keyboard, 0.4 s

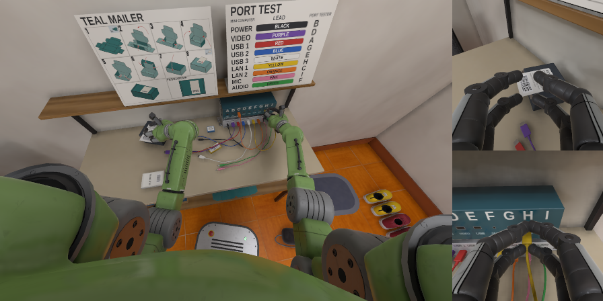R 236 597 610, -18 35 92, 98 -1 19, 0, tips 18 -2 147, 18 6 148, -18 8 147, -18 -10 147. L -341 543 443, -78 47 41, 47 0 88, 13, tips 18 15 146, 18 -14 147, -18 -14 147, -18 15 147. Base. Camera 731, 0 85 52, 100 0 0

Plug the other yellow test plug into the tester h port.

R> d4 w4 L> x1
